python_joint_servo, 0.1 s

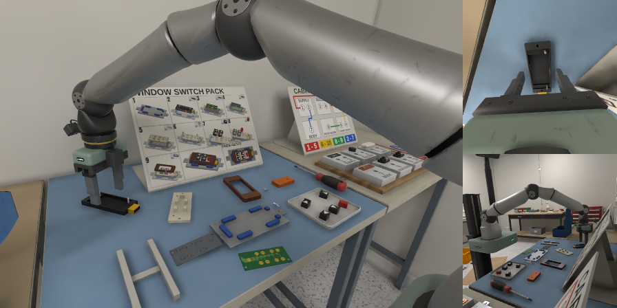R joints -10 63 26 61 -27 62 -3, 665 258 37, 0 0 -100, 63 -78 0, 64. Torso joints 557. Camera 91 307 346, 76 -54 -36, -56 -82 6
arm.servo_j([-0.170, 1.093, 0.460, 1.066, -0.463, 1.075, -0.057])
arm.gripper.move(0.064)
torso.move(0.557)

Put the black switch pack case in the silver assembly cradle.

arm.servo_j([-0.174, 1.111, 0.452, 1.063, -0.467, 1.064, -0.056])
